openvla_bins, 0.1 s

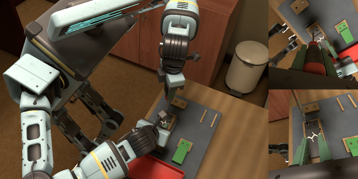R 100 128 1048, 40 -15 91, 87 37 -32, 20. L 119 9 987, 0 64 77, 22 75 -62, 29. Base. Camera 1821, 0 -64 -77

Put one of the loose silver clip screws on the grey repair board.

128 128 128 128 128 128 47 128 125 125 126 131 131 0 128 128 128
